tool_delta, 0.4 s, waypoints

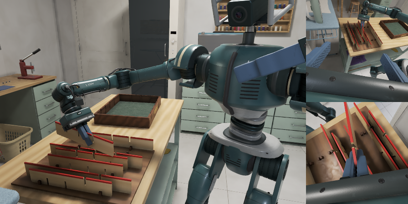R -226 387 713, 51 79 -34, -54 -1 -84, 3. L 153 50 315, -68 45 57, 64 0 77, 110. Base. Camera 523, 0 31 95, 100 0 0

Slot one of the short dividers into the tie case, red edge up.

R468424462464500548497 L500500500500500500500 B500500500
